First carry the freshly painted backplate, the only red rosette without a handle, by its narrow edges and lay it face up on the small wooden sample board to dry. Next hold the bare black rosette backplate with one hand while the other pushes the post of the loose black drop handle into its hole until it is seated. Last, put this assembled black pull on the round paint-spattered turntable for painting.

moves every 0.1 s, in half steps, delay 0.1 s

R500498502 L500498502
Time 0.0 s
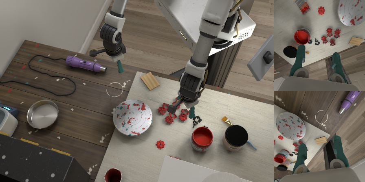C560 R471753428500600500455500589072e504652480 L540752375500600500455500589072e562636416

R496500508496498502500 L498506500500502500500
R493502518492496504500 L490522495500506500494
R482504535485490511500 L477548485500512500500
R471508554477484517500 L465574476500520500489
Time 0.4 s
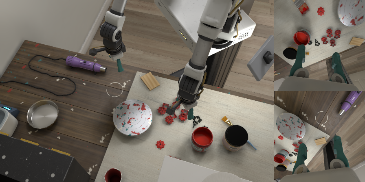C560 R470753430499600498454501589072e504651481 L539754374500600500456500590072e561637414

R460512568471480524500 L454598468498526500500
R456512579467478526500 L446612463498530502494
R453512583467478528500 L444618461498532502500
R453514585468478530500 L442620461498534502496
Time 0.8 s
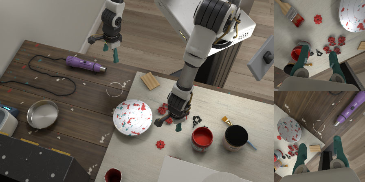C560 R462756443484596476440510580072e502645491 L529775367500600501473499596055e551650398

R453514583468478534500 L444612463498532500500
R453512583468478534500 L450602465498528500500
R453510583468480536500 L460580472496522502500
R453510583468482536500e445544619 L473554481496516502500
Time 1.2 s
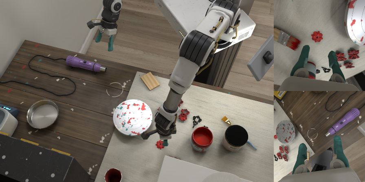C560 R453759459470584454427510567072e491646511 L519797359501600501493499600051e542672387

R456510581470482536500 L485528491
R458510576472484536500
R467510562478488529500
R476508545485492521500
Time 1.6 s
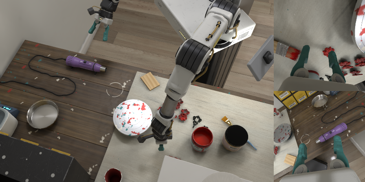C560 R444761474458564436418503557072e482654533 L516802358501600500499500600051e540681385

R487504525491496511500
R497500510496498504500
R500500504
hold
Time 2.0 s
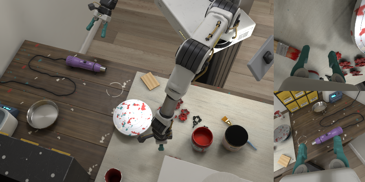C560 R442762478455557431416500554072e481660541 L516802357500600500499500600051e539680385

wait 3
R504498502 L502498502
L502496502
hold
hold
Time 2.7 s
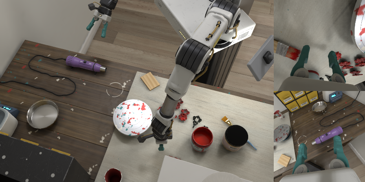C560 R442762479456558431416500554072e481660541 L516802358500600500499500600051e539680385

hold
L502498506500490500500
L505498510500478500500
L507498518500458500500
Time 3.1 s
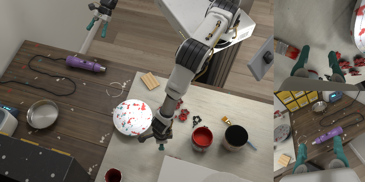C560 R442762479456558431416500554072e481660541 L516802358500600500495500600051e539680385

L509498524500440500500
L512498531500424500500
L514498533500414500500
L514500535500412500500
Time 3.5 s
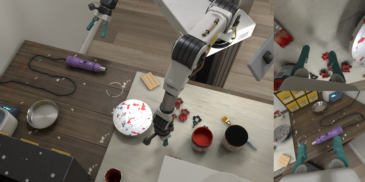C560 R442762479456558431416500554072e481660541 L518802363500600500453500589051e537678388

L514498535500410500500
L514498535500410500500
L516498533500412500500
L514500533500418500500
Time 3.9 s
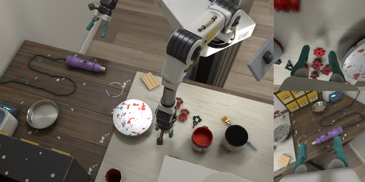C560 R442762479456558431416500554072e481660541 L520802369500600500415500552051e533676391

L512498527500428500500
L509498522500446500500
L507498516500464500500
L504500508500482500500
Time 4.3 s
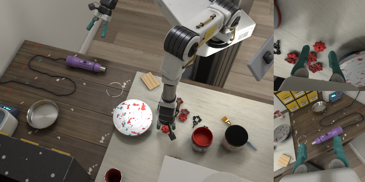C560 R442762479456558431416500554072e481660541 L522802374500600500400500502051e531674393

L502500504
hold
hold
L500506502500502500497
L498516502
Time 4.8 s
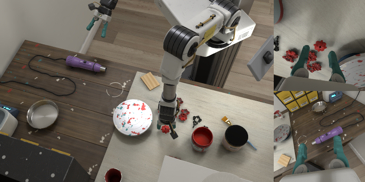C560 R442762479456558431416500554072e481660541 L523802375500600500400500497051e531674394

L498520504500500502500
L498520502
L500518502
L500514500
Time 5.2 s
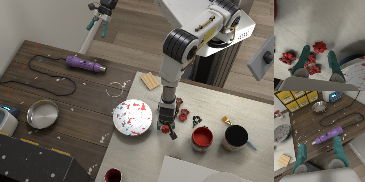C560 R442762479456558431416500554072e481660541 L522805376500600500400500497048e531678392

L502510502
L502508502
L502508500
L500506500
